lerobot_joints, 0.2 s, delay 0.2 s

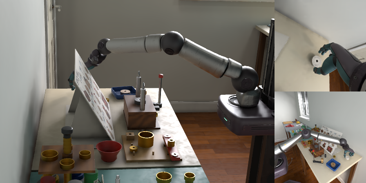R joints 10 66 -41 46 57 45 -34, 757 -282 35, 0 0 -100, 97 -25 0, 59, tips 15 10 124, 23 84 126, 6 84 126, -10 40 66, -22 39 60. Torso joints 559. Base. Camera 776 1777 801, -13 -93 -35, -99 12 4
{"j1.pos": 9.9, "j2.pos": 65.6, "j3.pos": -40.6, "j4.pos": 46.0, "j5.pos": 57.3, "j6.pos": 45.0, "j7.pos": -33.8, "grip.pos": 62, "thumb_x.pos": 15.2, "thumb_y.pos": 9.6, "thumb_z.pos": 124.5, "index_x.pos": 23.4, "index_y.pos": 83.8, "index_z.pos": 125.6, "middle_x.pos": 5.9, "middle_y.pos": 84.1, "middle_z.pos": 125.5, "ring_x.pos": -10.3, "ring_y.pos": 40.2, "ring_z.pos": 65.7, "little_x.pos": -21.8, "little_y.pos": 38.7, "little_z.pos": 59.8, "t1.pos": 558.6, "forward.pos": 0.0, "left.pos": 0.0, "turn_left.pos": 0.0}

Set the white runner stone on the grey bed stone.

{"j1.pos": 8.1, "j2.pos": 66.5, "j3.pos": -41.5, "j4.pos": 48.7, "j5.pos": 57.1, "j6.pos": 41.7, "j7.pos": -30.3, "grip.pos": 62, "thumb_x.pos": 15.3, "thumb_y.pos": 9.1, "thumb_z.pos": 124.4, "index_x.pos": 23.4, "index_y.pos": 84.5, "index_z.pos": 125.6, "middle_x.pos": 5.9, "middle_y.pos": 84.9, "middle_z.pos": 125.6, "ring_x.pos": -10.3, "ring_y.pos": 40.1, "ring_z.pos": 65.8, "little_x.pos": -21.5, "little_y.pos": 38.7, "little_z.pos": 59.8, "t1.pos": 558.6, "forward.pos": -0.1, "left.pos": 0.1, "turn_left.pos": 0.0}
